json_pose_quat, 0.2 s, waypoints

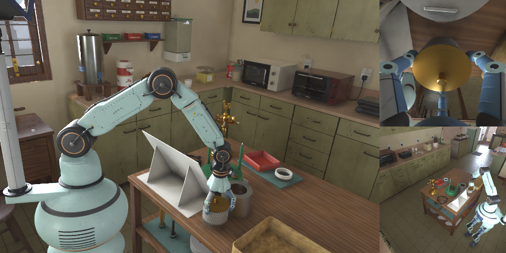R -103 -531 96, 0 1 -100, -100 -9 0, 102, tips 0 -61 147, 50 28 147, -50 29 147. Base. Camera -1024 -188 846, 90 -21 -38, -20 -98 5
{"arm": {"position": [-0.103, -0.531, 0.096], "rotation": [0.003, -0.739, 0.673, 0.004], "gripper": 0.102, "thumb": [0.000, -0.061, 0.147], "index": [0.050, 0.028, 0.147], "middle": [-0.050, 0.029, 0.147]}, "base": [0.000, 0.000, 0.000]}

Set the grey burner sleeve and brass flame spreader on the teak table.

{"arm": {"position": [-0.102, -0.531, 0.081], "rotation": [0.001, -0.740, 0.673, 0.004], "gripper": 0.087, "thumb": [0.000, -0.053, 0.147], "index": [0.039, 0.022, 0.147], "middle": [-0.040, 0.023, 0.147]}}
